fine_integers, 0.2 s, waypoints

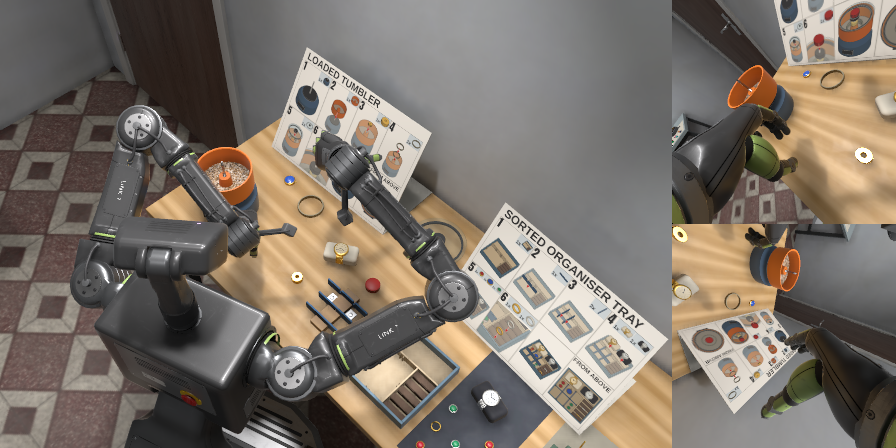R 497 -113 358, 82 -17 -55, -1 95 -31, 96, tips 15 -12 123, 21 106 124, 4 106 125, -13 107 122, -28 104 102. L 338 63 123, 4 2 -100, -82 -58 -4, 38, tips 15 -21 124, 24 -73 125, 7 -74 125, -10 -40 66, -21 -39 59. Base. Camera -410 -533 1522, 51 26 -82, 44 -90 -1
49655,-11319,35834,-1904,21673,-3426,9600,1499,-1207,12305,2111,10569,12422,396,10636,12531,-1254,10671,12162,-2814,10438,10221,33814,6311,12255,-27597,14309,-403,3752,1527,-2086,12417,2358,-7318,12502,651,-7357,12524,-991,-4035,6623,-2146,-3946,5945,0,0,0

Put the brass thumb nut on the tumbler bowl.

49702,-11387,35814,-1907,21667,-3432,9600,1492,-1200,12307,2113,10562,12425,393,10631,12533,-1256,10666,12164,-2815,10434,10224,34695,2538,9961,-27088,15268,-400,4029,1538,-1975,12411,2354,-7376,12494,647,-7464,12540,-992,-4039,6643,-2106,-3964,5880,3,14,5
